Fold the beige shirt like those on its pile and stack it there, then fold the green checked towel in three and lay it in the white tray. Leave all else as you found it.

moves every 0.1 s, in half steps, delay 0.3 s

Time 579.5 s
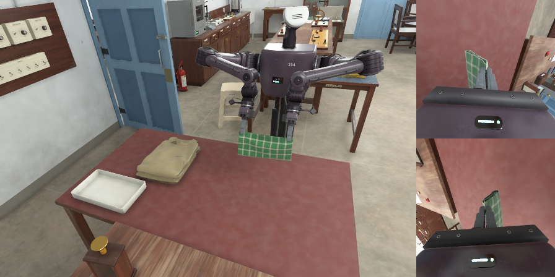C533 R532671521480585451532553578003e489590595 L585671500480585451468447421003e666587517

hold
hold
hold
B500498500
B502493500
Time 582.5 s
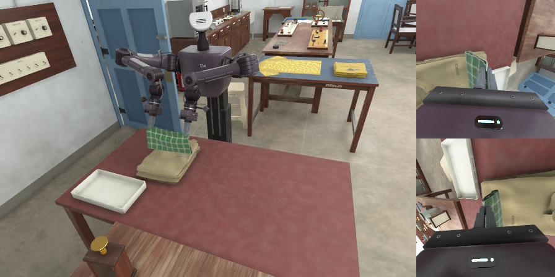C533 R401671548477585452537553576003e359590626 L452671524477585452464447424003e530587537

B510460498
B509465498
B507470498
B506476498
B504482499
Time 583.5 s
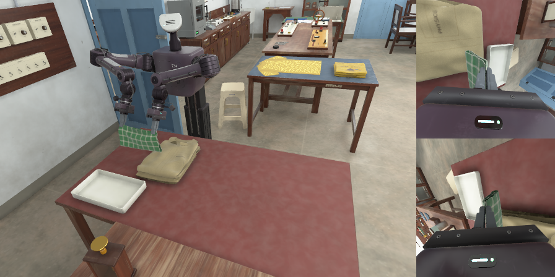C533 R363671558476585453538553576003e326590635 L414671533477585452462447424003e496587544

hold
hold
hold
hold
hold
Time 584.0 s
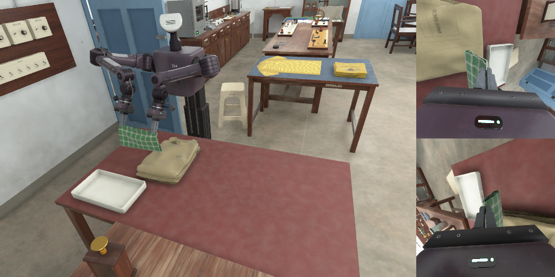C533 R363671557476585453538553576003e326590635 L414671532477585452462447424003e496587544

hold
hold
hold
R491500488498500501500 L494500489498500501500
R482502475496498501500 L485502476496500501500
R476502464494498502500 L477504466494498502500
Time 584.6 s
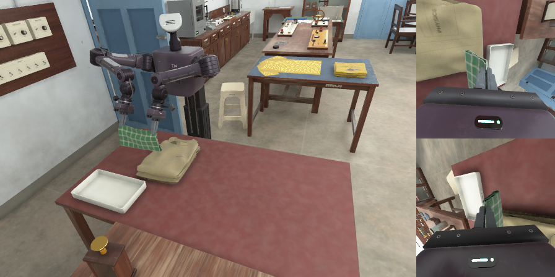C533 R363671557476585453538553576003e326590635 L414671532477585452462447424003e495587544

R471502457494500502500 L472502459494498502500
R467504452494498502500 L468502454494498502500
R466504449492498503500 L467504452492498503500
R465504447490498502500e501508491 L467504450492498503500e472508500
R465504445491498503500 L466504449492498503500e470506500
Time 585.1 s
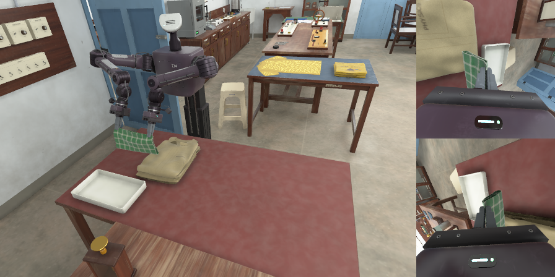C533 R356672547476583449536556574003e325593634 L407672522476583449464444426003e491590543

R463502446492498503500 L466504449492498503500e468512499
R465502447492496503500 L467504450492498503500e468514499
R469502452492498503500 L468502454492500503500
R471502457494498502500 L472502459492500503500
R476500464494498502500 L479500465495498504500
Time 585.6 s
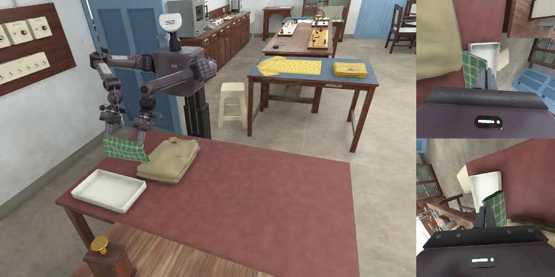C533 R346674532475579444534562571003e326596631 L398674509476579444467439428003e483592543

R483502470494498502500 L483500472495498504500
R484506468494498502500 L483506472494500502500
R480508463494500502500 L481510466494500502500
R475514456492500503500 L477514455493500505500
R474516446493500505500 L474518448493498505500e465522504
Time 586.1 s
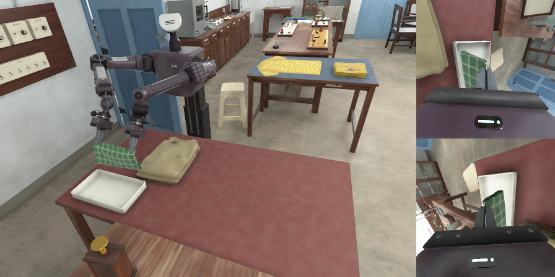C533 R339675521475575439531566569003e327599628 L391675498475575439469434432003e477595543

R469520439491498505500 L470520443493498505500e458526507
R468518437491498505500 L470520441491500505500e458532507
R468518442491500505500 L470518443491500505500
R471516445491500505500e534530453 L472516446491498505500
R476514453492498503500e533524458 L477514455493498505500
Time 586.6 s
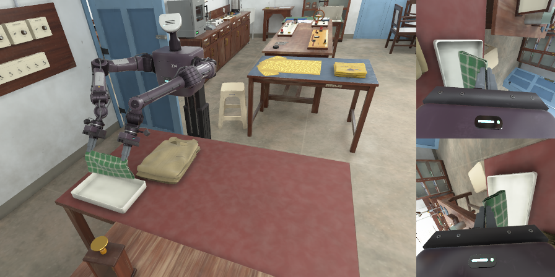C533 R331681506473571435528571565003e332605619 L383681483473571435471430435003e469601544

R482510462494498502500e529528464 L482512464493500505500
R484518469495500504500e531534467 L486516469
R488528473 L490528472496500501500
R490530472496500501500 L490532472
R492528473 L490530474
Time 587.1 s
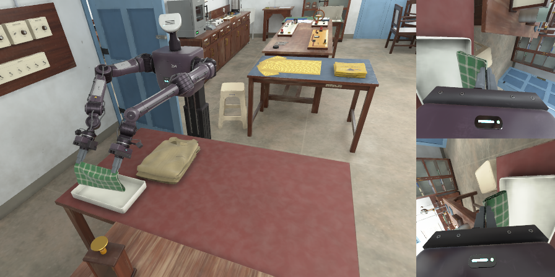C533 R323686491472566430525575561003e339611610 L376686470471566430475425439003e459610547

R496516484 L497516486498500501500
hold
hold
R503496508 L506494504
hold
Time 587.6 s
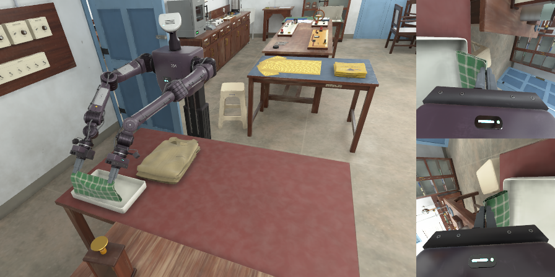C533 R321693484471565429525576560003e346618605 L372693463471564429475424441003e453618551

hold
hold
L506498504
R504496505 L508498505
hold
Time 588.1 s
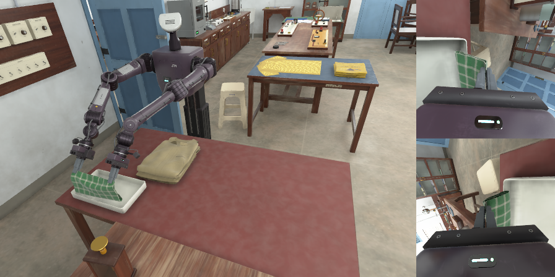C533 R321693485471564429525576559003e346618605 L373693463471564429475423441003e453618551

hold
hold
hold
hold
hold
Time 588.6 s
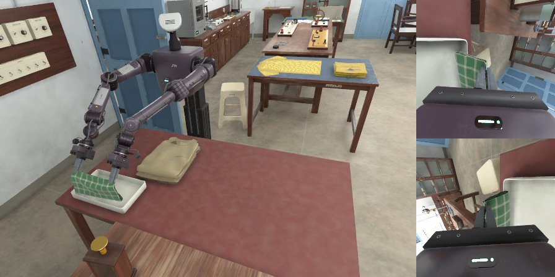C533 R321693485471564429525576559003e346618605 L373693463471564429475423441003e453618550

hold
hold
hold
hold
hold
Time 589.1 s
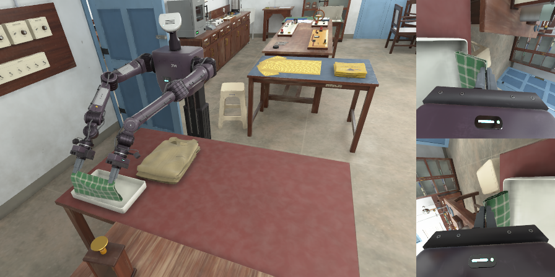C533 R321693485471564429525576560003e346618605 L373693463471564429475423441003e453618550

hold
hold
R503508501 L504508500502500499500
R502520499502500499500 L504520499
R502526499504500499500 L502526499504500499500
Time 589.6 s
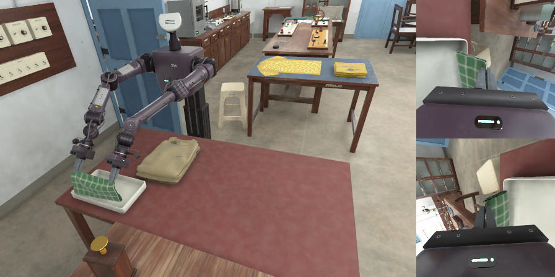C533 R321693485471564429525576559003e346618605 L373693463471564429475423441003e453618550

R503522501506500498500 L505522502504500499500
R507518514508500497500 L510518515506500498500
R512512527508500497500 L517514528508500497500
R512512534509500497500 L519510534509500497500
R514512533511500496500 L518512532511500496500
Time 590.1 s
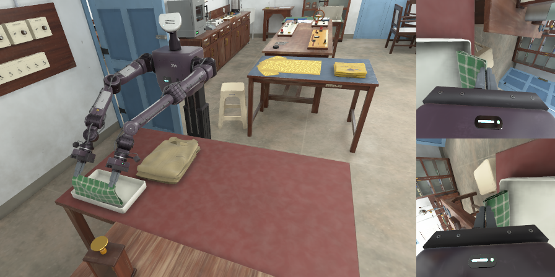C533 R321699484472568432526574562003e351623602 L373699462472567432474426438003e449624554

R513514529511500496500 L515514529511500496500
R512516526511500496500 L514514527511500496500
R512516526511500496500 L515516524511500496500
R512516526511500496500 L515516524511500496500
R512514526509500497500 L514516527511500494500
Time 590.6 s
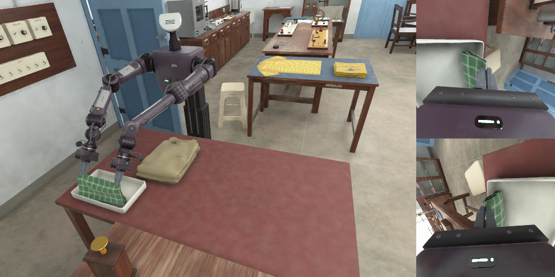C533 R324703491475575439529566569003e347621604 L376703470474575438471433431003e453622551

R512516527511500496500 L512514527511500494500
R512516526511500494500 L512514527511500496500
R511516524511500494500 L513516525511500496500
R511516524511500496500 L515518522511500496500
R510518522511500496500 L513518523509500497500
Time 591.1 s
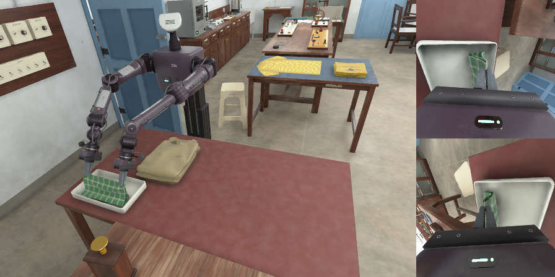C533 R326708497478582447531558576003e347621604 L378708476478582447468442425003e453622551

R510518522511500496500 L513520523509500497500
R510518522509500497500 L512520521511500496500
R510520522509500497500 L512518521511500494500
R510520522511500496500 L513518523511500494500
R511520524511500496500 L515520522511500496500
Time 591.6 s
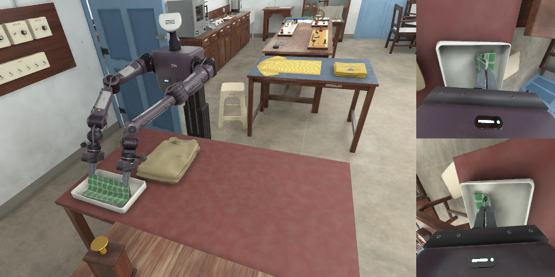C533 R329714502482588455534548581003e349623603 L381714481481587455466451419003e451625553

R510518522511500496500 L515520522509500497500e473528525
R510520522511500496500 L515522522509498495500e467530538
R510522522509500497500 L514522520509498497500e459538549
R508524523509500497500e545526483 L510516522509500497500e476526532
R506522521509500497500e555530482 L513518525509500497500
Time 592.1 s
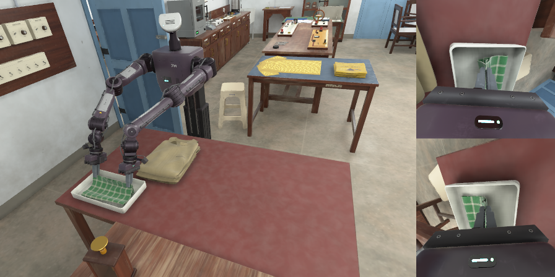C533 R331720507486592464535538585003e354627601 L383721486485592464465461415003e444631559

R508510516506500498500e542526487 L516512515
R508498510e521514494 L512502508502500499500
Re512510498
Re509508497
hold
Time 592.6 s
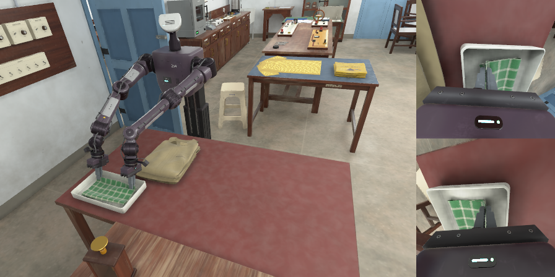C533 R332726510489595471536531588003e362631598 L384726489488595471464469412003e441635564

R503496509
hold
hold
R505498513 L512498508498500501500e510490486
R505498513496500501515 L512498510496500501515
R507496512496500501508 L510494511498500501508
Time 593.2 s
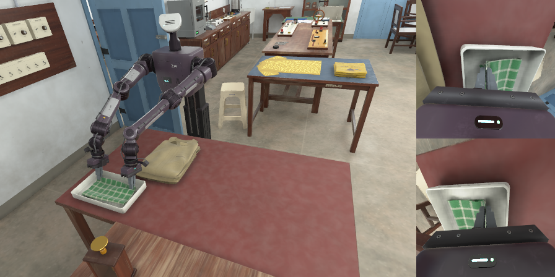C533 R332726510488595471536531588003e362632598 L384726489489595471464469412003e441635564

R507496514500500500514 L509494514500500500514
R507496512 L511496513
R506496511 L512496510
R505496509
hold
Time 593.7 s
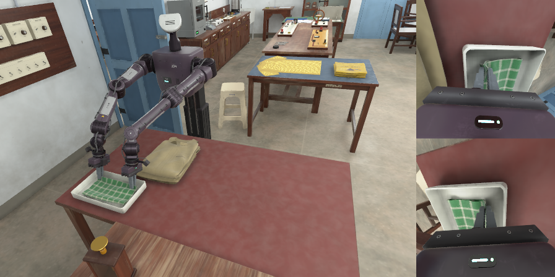C533 R333726512488595470536532587016e355629601 L384726490488595470464467413011e445630558

R503496508 L505496507
R503494508 L507494508e498508505
R504488511496500501500 L510490509496500501500e517496487
R505478513492500503500 L510480511492500503500e535480472
R505470513489500506500 L509468512489500506500e543472465
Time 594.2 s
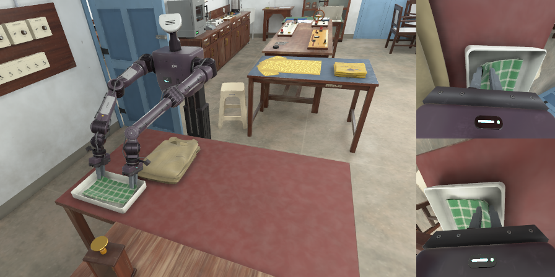C533 R333726512488595470536532587017e354628601 L385726491488595470464468413017e446629557

R507466512488500507500 L507464512488500507500
R506462511485500506500 L508460510487500505500
R505456509483500506507 L506456511485500506507
R504448511483500506500 L505450513484500508500
R507444514483500506518 L507444514484500508518
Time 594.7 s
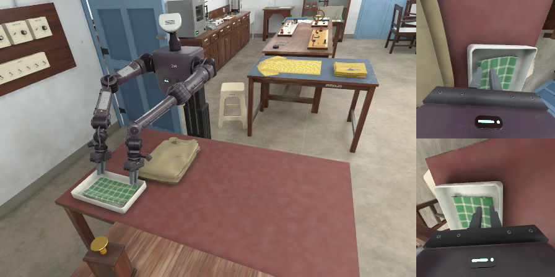C533 R334719515484591462535542584017e340621610 L386719493484591461465458416017e459620548

R509438518483500506500 L510438515484500508500
R510438520485500506500e473468531 L510438520485500506500
R507462514491500503500e487480516 L507462514491500503500
R504488505 L504488505
hold
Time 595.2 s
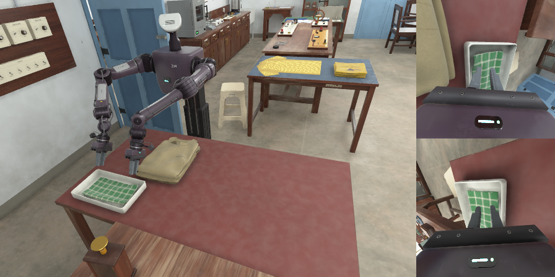C533 R335704518479582447532557576034e329613622 L388704496478582448469443424034e469609543

hold
hold
hold
R501496504
hold
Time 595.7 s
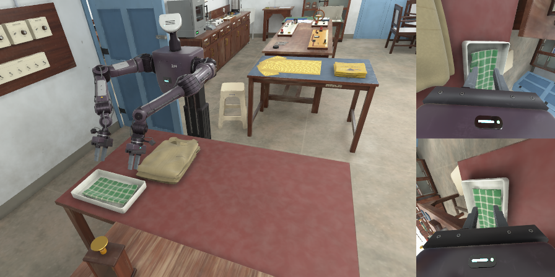C533 R336702519478581445531559575035e329612622 L388702497478581446469441425035e470609543

hold
hold
hold
L501498502
R503498501 L500498500
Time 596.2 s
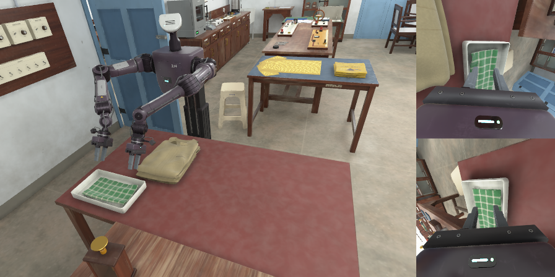C533 R335701519478581445531559574035e329612622 L388701498478581446469441425035e470609543

hold
hold
hold
R508476527501500502515 L520476525500500500515e512478498
R516452554503500501530 L538452546500500500530
R519440563 L545442552500500500500
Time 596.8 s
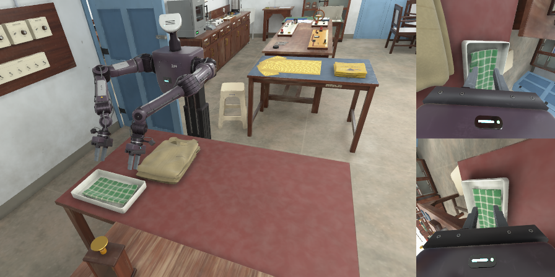C533 R335701519478581445531559575035e329612622 L388701497478581446469441425035e469609543

R521444563502500499540 L544446554502500499538
R518448560502500499540 L542446551
R518450560502500499540 L543450548504500499515e535464502
R524454564505502496500 L545456547505502496500e531468503
R527460567507504495517 L550460548506502493506e537474503
